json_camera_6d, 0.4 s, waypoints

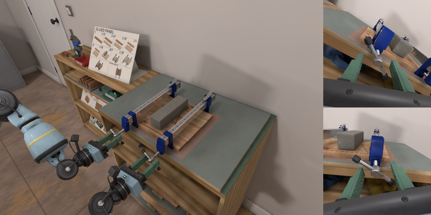R -40 191 687, 66 -50 56, 68 9 -73, 53. L -193 123 800, 68 -47 56, 68 9 -73, 53. Base. Camera 612, -6 -79 -61
{"right": {"position": [-0.040, 0.191, 0.687], "rotation": [-0.308, -0.863, -0.400, 0.681, 0.094, -0.726], "gripper": 0.053}, "left": {"position": [-0.193, 0.123, 0.800], "rotation": [-0.295, -0.876, -0.382, 0.676, 0.091, -0.732], "gripper": 0.053}, "base": [0.000, 0.000, 0.000]}

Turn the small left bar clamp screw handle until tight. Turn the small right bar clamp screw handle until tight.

{"right": {"position": [-0.054, 0.200, 0.678], "rotation": [-0.737, -0.576, 0.353, 0.144, -0.645, -0.751], "gripper": 0.053}, "left": {"position": [-0.207, 0.129, 0.787], "rotation": [-0.725, -0.578, 0.374, 0.139, -0.654, -0.743], "gripper": 0.053}, "base": [0.000, 0.000, 0.000]}
